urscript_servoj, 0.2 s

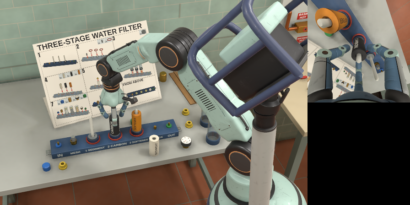R joints 20 34 89 3 50 -78, 508 -191 131, 0 0 -100, 57 82 0, 49, tips 0 -32 146, 28 16 147, -28 16 147. Torso joints 290. Base. Camera -3 930 1266, 22 -72 -65, -95 -30 1
servoj([0.3527, 0.6001, 1.5514, 0.0520, 0.8812, -1.3537])
rq_move(167)
set_thumb([0.000, -0.032, 0.146])
set_index([0.028, 0.016, 0.147])
set_middle([-0.028, 0.016, 0.147])
set_torso([0.290])
set_base([0.000, 0.000, 0.0000])

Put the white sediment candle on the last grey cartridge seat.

servoj([0.3545, 0.5734, 1.5478, 0.0510, 0.9112, -1.3537])
rq_move(162)
set_thumb([0.000, -0.034, 0.146])
set_index([0.029, 0.017, 0.146])
set_middle([-0.029, 0.017, 0.147])
